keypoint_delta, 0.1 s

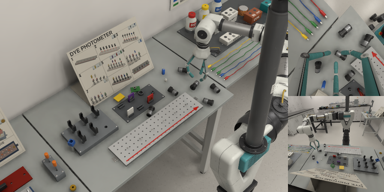R 271 1343 1336, 0 100 -1, -56 -1 -83, 41, tips 0 -27 199, 24 14 199, -24 14 199. Base. Camera 1406, 0 75 67, 100 0 0

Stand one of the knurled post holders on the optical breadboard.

R500502500503499503498499495t500500500i501500500m499500500
